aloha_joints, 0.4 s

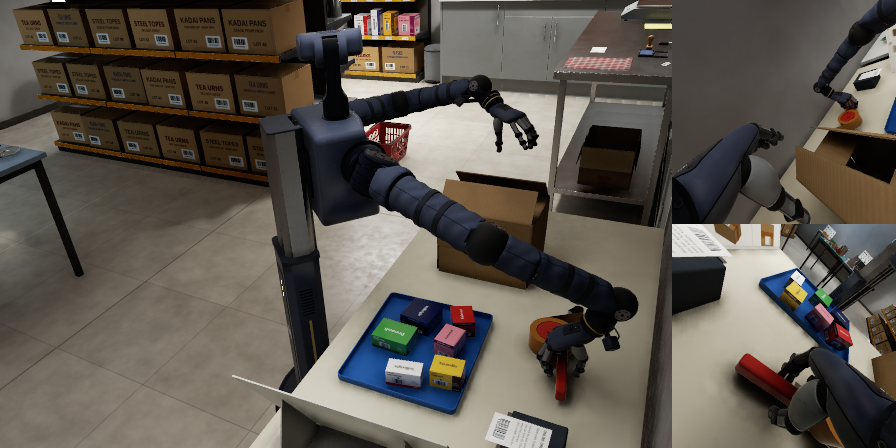R joints 64 66 -96 42 111 -95 -171, 364 -618 791, 6 -4 -100, -79 60 -7, 40, tips 15 19 124, 23 74 125, 6 75 125, -10 40 66, -21 39 59. L joints 83 24 -68 87 103 -52 -23, 558 -73 1118, 6 -37 -93, -18 91 -38, 96, tips 15 12 123, 21 -106 124, 5 -106 125, -13 -107 122, -28 -103 103. Torso joints 698. Base. Camera -355 -1410 1786, 22 84 -49, 95 -30 -9
[1.441, 0.422, -1.192, 1.518, 1.791, -0.915, -0.393, 1.00, 0.015, 0.012, 0.123, 0.021, -0.106, 0.124, 0.005, -0.106, 0.125, -0.013, -0.107, 0.122, -0.028, -0.103, 0.103, 1.120, 1.152, -1.668, 0.740, 1.940, -1.663, -2.979, 0.42, 0.015, 0.019, 0.124, 0.023, 0.074, 0.125, 0.006, 0.075, 0.125, -0.010, 0.040, 0.066, -0.021, 0.039, 0.059, 0.698, 0.000, 0.000, 0.000]

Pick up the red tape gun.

[1.441, 0.423, -1.192, 1.519, 1.791, -0.915, -0.392, 1.00, 0.015, 0.012, 0.123, 0.021, -0.107, 0.123, 0.005, -0.106, 0.125, -0.013, -0.108, 0.122, -0.028, -0.104, 0.102, 1.120, 1.153, -1.669, 0.743, 1.940, -1.663, -2.977, 0.31, 0.015, 0.025, 0.124, 0.023, 0.069, 0.125, 0.006, 0.068, 0.125, -0.010, 0.040, 0.066, -0.022, 0.038, 0.060, 0.698, 0.000, 0.000, 0.000]
